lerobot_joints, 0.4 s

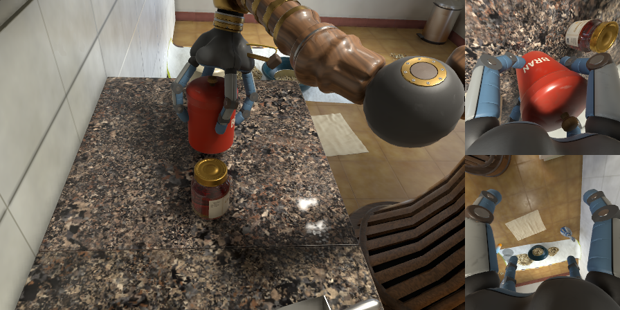R joints -33 100 82 124 83 91 132, 531 -452 265, 10 0 -100, 71 -70 7, 195, tips 0 -110 179, 109 0 179, 0 109 179, -109 0 179. L joints 35 74 -83 91 -123 111 170, 757 237 102, 8 35 -93, -49 83 26, 98, tips 0 60 178, 58 0 178, 0 -58 178, -57 0 178. Torso joints 339. Camera 628 849 554, 9 -74 -67, -98 -18 6
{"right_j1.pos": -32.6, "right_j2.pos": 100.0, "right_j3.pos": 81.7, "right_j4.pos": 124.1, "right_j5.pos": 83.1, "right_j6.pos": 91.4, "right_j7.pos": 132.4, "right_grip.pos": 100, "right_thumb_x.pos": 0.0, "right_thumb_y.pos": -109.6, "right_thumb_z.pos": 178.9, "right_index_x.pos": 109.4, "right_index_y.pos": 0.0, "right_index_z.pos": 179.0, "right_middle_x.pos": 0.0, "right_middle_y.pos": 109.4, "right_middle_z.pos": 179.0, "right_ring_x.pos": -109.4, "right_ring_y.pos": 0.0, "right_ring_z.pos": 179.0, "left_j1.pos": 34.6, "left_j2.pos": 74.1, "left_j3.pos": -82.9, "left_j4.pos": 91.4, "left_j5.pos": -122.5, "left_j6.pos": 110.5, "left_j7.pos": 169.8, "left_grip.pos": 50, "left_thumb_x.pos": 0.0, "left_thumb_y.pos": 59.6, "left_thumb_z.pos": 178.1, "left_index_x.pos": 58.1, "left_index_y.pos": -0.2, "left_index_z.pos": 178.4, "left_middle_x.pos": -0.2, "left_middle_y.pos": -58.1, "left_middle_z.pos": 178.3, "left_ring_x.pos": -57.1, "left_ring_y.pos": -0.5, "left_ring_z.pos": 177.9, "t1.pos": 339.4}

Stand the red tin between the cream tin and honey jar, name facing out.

{"right_j1.pos": -32.6, "right_j2.pos": 100.0, "right_j3.pos": 81.7, "right_j4.pos": 124.2, "right_j5.pos": 83.1, "right_j6.pos": 91.4, "right_j7.pos": 132.4, "right_grip.pos": 100, "right_thumb_x.pos": 0.0, "right_thumb_y.pos": -109.6, "right_thumb_z.pos": 178.9, "right_index_x.pos": 109.4, "right_index_y.pos": 0.0, "right_index_z.pos": 179.0, "right_middle_x.pos": 0.0, "right_middle_y.pos": 109.4, "right_middle_z.pos": 179.0, "right_ring_x.pos": -109.4, "right_ring_y.pos": 0.0, "right_ring_z.pos": 179.0, "left_j1.pos": 34.0, "left_j2.pos": 73.3, "left_j3.pos": -82.8, "left_j4.pos": 90.2, "left_j5.pos": -123.0, "left_j6.pos": 111.0, "left_j7.pos": 173.0, "left_grip.pos": 43, "left_thumb_x.pos": 0.0, "left_thumb_y.pos": 28.6, "left_thumb_z.pos": 168.1, "left_index_x.pos": 12.2, "left_index_y.pos": -1.3, "left_index_z.pos": 159.4, "left_middle_x.pos": 0.0, "left_middle_y.pos": -11.8, "left_middle_z.pos": 159.6, "left_ring_x.pos": -12.1, "left_ring_y.pos": 3.0, "left_ring_z.pos": 159.9, "t1.pos": 339.5}
